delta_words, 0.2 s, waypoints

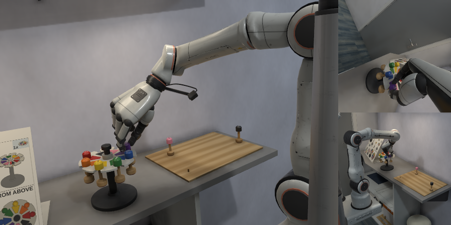R -156 304 814, -35 89 31, -65 1 -76, 4, tips 17 52 176, 23 91 177, 10 64 89, -15 61 79, -31 59 72. Base. Camera 469, -2 26 97, 100 10 0

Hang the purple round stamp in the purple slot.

R right 4 near 10 cw 8 tipleft 1 close 4t503516495i503484495m500500500r500501500l501500500 B500500500
